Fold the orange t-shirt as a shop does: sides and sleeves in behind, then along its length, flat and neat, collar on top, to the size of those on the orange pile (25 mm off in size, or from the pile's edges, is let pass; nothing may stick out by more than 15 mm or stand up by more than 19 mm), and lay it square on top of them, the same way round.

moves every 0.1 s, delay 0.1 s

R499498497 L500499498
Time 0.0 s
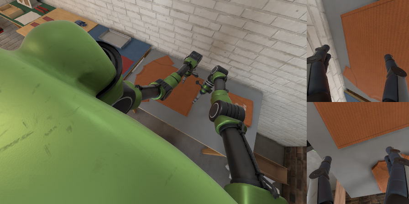C566 R591682351500600500569500573126t500425646i512574647m488574647e574600285 L576682401533588535440548436126t500575645i512426647m488426647e509625330 E543566

R499498497 B502504503
B508514511
B515527520
B521539529
B525548536
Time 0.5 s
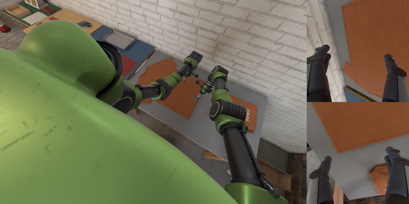C566 R587692350500600501569500572126t500425646i512574647m488574647e571610284 L573692401533588535439548437126t500575645i512426647m488426647e506635329 E543566

B527553540
L497499501 B527552539
B524547536
B520539530
B514527521
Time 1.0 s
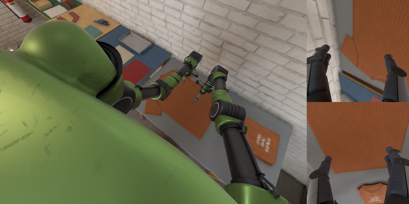C566 R591689354500600499568501574126t500425646i512574647m488574647e577606284 L575689404533588534441547435126t500575645i512426647m488426647e511631328 E544566

B507513511
hold
hold
hold
hold
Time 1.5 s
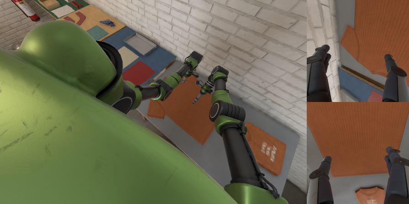C566 R593683349500600500568500573126t500425646i512574647m488574647e577601284 L578682400532588535440548436126t500575645i512426647m488426647e511625328 E544566

hold
hold
hold
hold
hold
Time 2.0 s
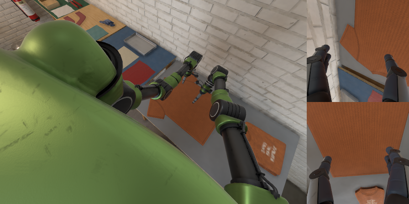C566 R596688349500600500568500573126t500425646i512574647m488574647e580605284 L581688400533588535440548436126t500575645i512426647m488426647e514630328 E544566

E496500
E479497
E449493
E415489
E385485
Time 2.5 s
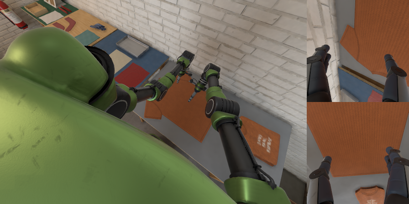C565 R584683357500600500562500578126t500425646i512574647m488574647e572600291 L565683406530588537445548431126t500575645i512426647m488426647e504625329 E537565

E365482
E359481
E367482
E389485
E422490
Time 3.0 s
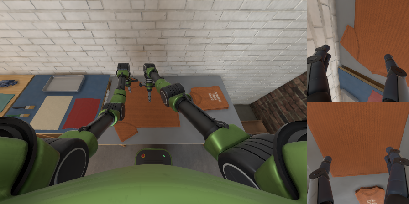C560 R496690378500600500502500600126t500425646i512574647m488574647e527607319 L451689406501588548499548412126t500575645i512426647m488426647e449632307 E497560

hold
hold
hold
hold
hold
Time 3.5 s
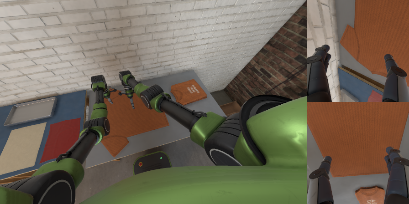C558 R457689374500600500474500596126t500425646i512574647m488574647e503607326 L406689388488588546523548415126t500575645i512426647m488426647e432632293 E485558

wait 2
R502499499502499500500t500507500i500493500m500493500 L501499497500501501500t500492500i500508500m500508500
R501500502505498501500t500512500i500488500m500488500 L501500495499503502500t500488500i500512500m500512500
R501503505508497502500i500489500m500489500 L501501492499506503500t500488500i500512500m500512500
R501505507512496503500t500511499i500490499m500490499 L501501488498509505500t500489500i500511500m500511500
R503506508515494503500t500511500i500489500m500489500 L502502485498511506500t500489500i500511500m500511500
R505506507518493504500t500511500i500489500m500489500 L502502482498513507500t500489500i500511500m500511500
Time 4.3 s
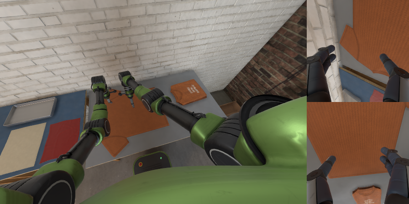C558 R456690376499600507471493595106t500438646i512561647m488561647e505612323 L405690386487588546518547414105t500562646i512439647m488439647e432633292 E485558

R508506506520493504500t500512500i500488500m500488500 L503503480498514507500t500489500i500511500m500511500
R509506504520492504500t500511500i500489500m500489500 L503503478498514507500t500489500i500511500m500511500
R511506502518490502500t500511500i500489500m500489500 L503503477497514508500t500489500i500511500m500511500
R512506501514487499500t500512500i500488500m500488500 L503504476497514508500t500489500i500511500m500511500
R515506499510485496500t500512500i500488500m500488500 L503504474496515508500t500489500i500512500m500512500
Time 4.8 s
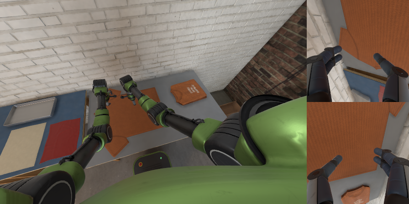C558 R458693380492595530462469587073t500454646i512545647m488545647e512629312 L406691379488588546497546411073t500546646i512456647m488456647e435639285 E485558

R518506497507483494500t500512500i500488500m500488500 L503504473496515507500t500488500i500512500m500512500
R522506494506481493500t500503500i500498500m500498500 L503504472496515507500t500498499i500502499m500502499
R526506492505481492500t500511497i500491498m500491498 L503504471497515507500t500489497i500508498m500508498
R529506489505480492500t500502500i500499500m500499500 L504504469497515507500t500498500i500501500m500501500
R532506488505481491500t500511498i500491499m500491499 L504503468497515507500t500488498i500509499m500509499
